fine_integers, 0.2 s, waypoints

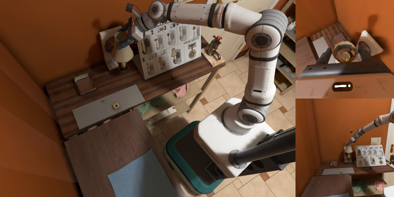R 655 324 311, 43 58 -69, 80 -59 0, 82. Base. Camera 111 641 962, 32 -33 -89, -60 -79 7
65495,32353,31117,-23257,-11747,-9943,8244,0,0,0

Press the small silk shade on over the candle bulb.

65423,32154,31289,-23254,-11743,-9942,8244,13,0,0
